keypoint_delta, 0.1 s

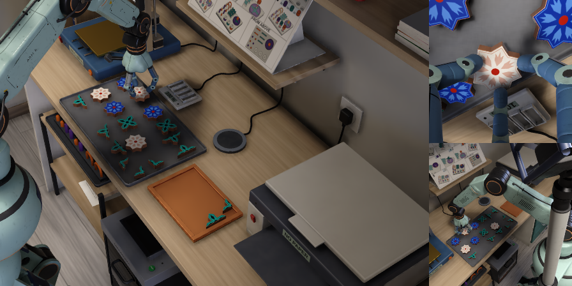R -210 1320 1664, 0 100 0, 53 0 85, 44, tips 0 -31 147, 25 15 147, -26 15 146. Base. Camera 1372, 2 68 73, 100 -3 0

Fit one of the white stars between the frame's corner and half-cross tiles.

R504496492507500512494500486t500506498i493496497m507495498 B500500500
